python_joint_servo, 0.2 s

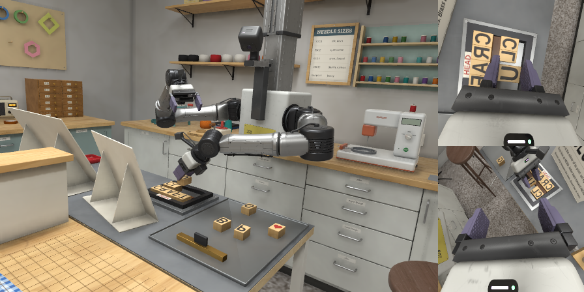R joints 77 32 -48 113 -83 76 2, 471 -36 309, 11 77 -63, 98 -20 -8, 94. L joints 86 45 -93 99 -75 45 -28, 573 117 88, 18 -65 -74, -96 -28 1, 41. Torso joints 274. Base. Camera 1122 1004 409, -61 -77 -20, -79 61 6
right.servo_j([1.352, 0.565, -0.829, 1.968, -1.446, 1.326, 0.041])
right.gripper.move(0.094)
left.servo_j([1.502, 0.780, -1.632, 1.725, -1.305, 0.785, -0.489])
left.gripper.move(0.041)
torso.move(0.274)
base.move(0.000, 0.000, 0.000)

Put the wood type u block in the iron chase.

right.servo_j([1.348, 0.565, -0.831, 1.970, -1.448, 1.325, 0.042])
left.servo_j([1.493, 0.768, -1.636, 1.716, -1.317, 0.775, -0.484])
left.gripper.move(0.030)
